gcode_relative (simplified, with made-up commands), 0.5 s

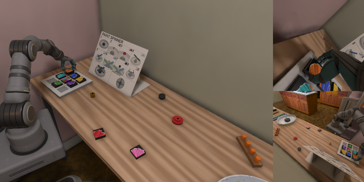R 376 468 881, -4 -8 -100, 96 26 -6, 43, tips 12 11 104, 17 67 105, 3 68 105. Base. Camera 139 -712 1556, 44 67 -60, 85 -53 2

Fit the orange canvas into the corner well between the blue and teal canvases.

G91 G1 X0.5 Y0.6 Z-7.2 A4.5 B-2.3 C-0.1 S28.7
